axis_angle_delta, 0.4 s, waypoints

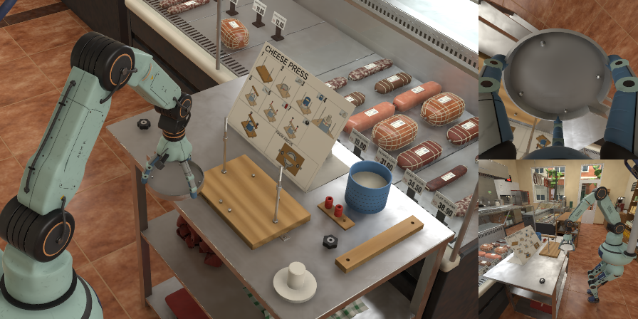R 442 105 120, 0 -1 -100, 9 100 -1, 142, tips 0 -87 143, 73 41 144, -73 42 144. Base. Camera -448 -989 1388, 55 53 -65, 72 -69 4

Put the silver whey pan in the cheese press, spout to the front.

position: 0.0 0.0 0.0; gripper: 13.9; thumb: 0.0 1.6 0.6; index: -1.5 -1.1 0.6; middle: 1.6 -1.3 0.6
base: 1.6 -6.9 4.6
